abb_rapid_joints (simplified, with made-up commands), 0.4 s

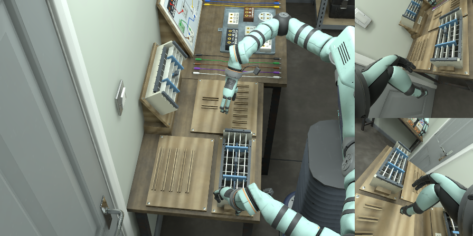R joints 79 63 -54 108 114 -72 12, 507 -104 162, 0 1 -100, 37 93 1, 60, tips 12 3 104, 18 75 105, 4 75 105. L joints 32 95 -10 111 125 -70 6, 480 348 187, 0 0 -100, -77 64 0, 59, tips 13 -3 104, 18 -75 106, 3 -75 106. Torso joints 182. Base. Camera 462 1104 1523, 13 -63 -76, -99 -14 -6
T_ROB_R: MoveAbsJ [79.2,63.4,-54.2,108.5,114.5,-71.7,12.2], v10, fine, tool0;
T_ROB_R: g_MoveTo 59.8;
T_ROB_R: Set_thumb [12.3,3.0,104.2];
T_ROB_R: Set_index [17.9,75.5,105.1];
T_ROB_R: Set_middle [3.6,75.4,105.4];
T_ROB_L: MoveAbsJ [31.6,95.4,-10.4,110.7,125.3,-69.5,6.3], v10, fine, tool0;
T_ROB_L: g_MoveTo 59.2;
T_ROB_L: Set_thumb [12.8,-3.1,104.4];
T_ROB_L: Set_index [17.7,-75.0,105.7];
T_ROB_L: Set_middle [3.0,-74.9,105.5];
Set_torso [182.4];
Set_base [0.0,0.0,0.0];

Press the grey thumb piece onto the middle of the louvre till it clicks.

T_ROB_R: MoveAbsJ [76.6,65.2,-49.7,99.0,133.6,-82.9,-13.1], v150, fine, tool0;
T_ROB_R: g_MoveTo 59.5;
T_ROB_R: Set_thumb [12.3,3.1,104.2];
T_ROB_R: Set_index [17.9,76.1,105.0];
T_ROB_R: Set_middle [4.0,75.2,105.4];
T_ROB_L: MoveAbsJ [31.6,95.4,-10.4,110.7,125.2,-69.6,6.4], v10, fine, tool0;
T_ROB_L: g_MoveTo 59.4;
T_ROB_L: Set_thumb [12.9,-3.8,104.3];
T_ROB_L: Set_index [17.7,-75.0,105.6];
T_ROB_L: Set_middle [3.0,-75.1,105.5];
